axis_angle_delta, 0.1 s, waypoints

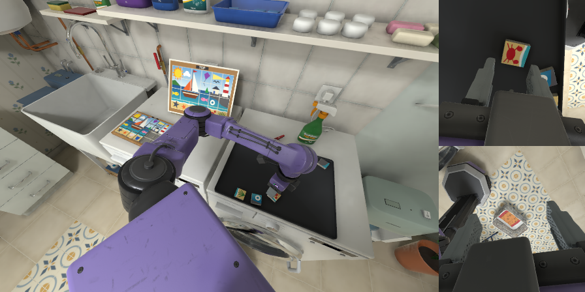R 258 -562 463, 0 0 -100, 0 -100 0, 94. L 404 96 50, 0 0 -100, -100 -7 0, 48. Base. Head 50 52. Camera 98 56 608, 39 47 -79, 77 -64 0

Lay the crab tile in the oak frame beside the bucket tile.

right position: 0.0 0.1 0.1
left position: -0.2 -1.1 -0.3; rotation: -0.25 -0.07 -0.96 2.1
base: 0.0 0.0 0.1
head: -0.1 0.0
